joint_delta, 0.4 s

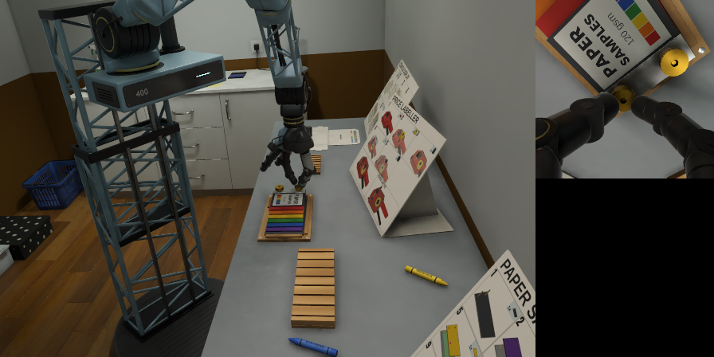R joints 0 63 39 131 -102 35 -52, 414 265 80, 0 0 -100, -100 7 0, 10, tips 0 -17 175, 30 125 157, 0 16 178, -30 123 159. Torso joints 758. Camera 1268 -627 704, -67 60 -44, 70 71 -9

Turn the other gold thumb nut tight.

R457474455501497455128501t500500500i500500500m500500500r500502498
